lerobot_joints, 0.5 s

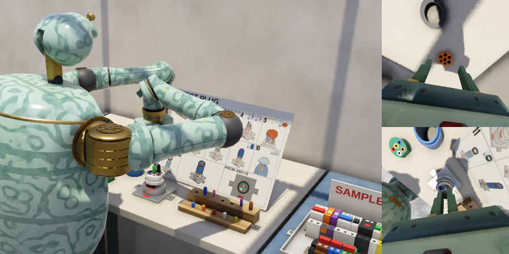R joints 97 17 -82 113 -131 120 -21, 389 -16 124, 0 0 -100, 97 -24 -1, 10. L joints 94 26 -82 57 119 -112 14, 638 236 76, 0 1 -100, 80 61 1, 65. Torso joints 279. Base. Camera -456 -1060 748, 64 67 -37, 73 -69 2
{"right_j1.pos": 97.0, "right_j2.pos": 16.8, "right_j3.pos": -82.4, "right_j4.pos": 112.6, "right_j5.pos": -130.6, "right_j6.pos": 119.9, "right_j7.pos": -21.1, "right_grip.pos": 9, "left_j1.pos": 93.9, "left_j2.pos": 26.0, "left_j3.pos": -81.7, "left_j4.pos": 56.6, "left_j5.pos": 118.5, "left_j6.pos": -112.4, "left_j7.pos": 14.1, "left_grip.pos": 59, "t1.pos": 278.7, "forward.pos": 0.0, "left.pos": 0.0, "turn_left.pos": 0.0}

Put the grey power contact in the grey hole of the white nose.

{"right_j1.pos": 96.3, "right_j2.pos": 16.9, "right_j3.pos": -82.9, "right_j4.pos": 112.8, "right_j5.pos": -131.1, "right_j6.pos": 119.3, "right_j7.pos": -20.7, "right_grip.pos": 7, "left_j1.pos": 93.9, "left_j2.pos": 26.0, "left_j3.pos": -81.7, "left_j4.pos": 56.6, "left_j5.pos": 118.5, "left_j6.pos": -112.4, "left_j7.pos": 14.1, "left_grip.pos": 59, "t1.pos": 278.7, "forward.pos": 0.0, "left.pos": 0.2, "turn_left.pos": 0.0}
